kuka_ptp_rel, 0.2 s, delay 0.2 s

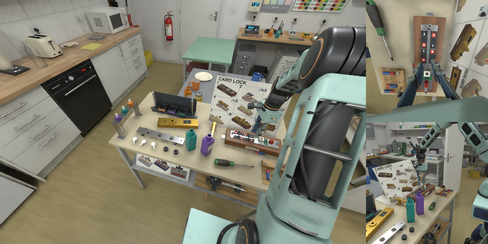R joints 3 37 -7 95 5 49 61, 554 -74 105, 0 -1 -100, 95 31 0, 26. Torso joints 405. Base. Camera -4 159 681, 65 20 -73, 30 -95 0

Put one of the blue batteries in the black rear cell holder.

PTP_REL {A1 6.69, A2 -2.88, A3 5.26, A4 5.45, A5 -3.73, A6 -4.11, A7 -22.27}
GRIP(64.2)
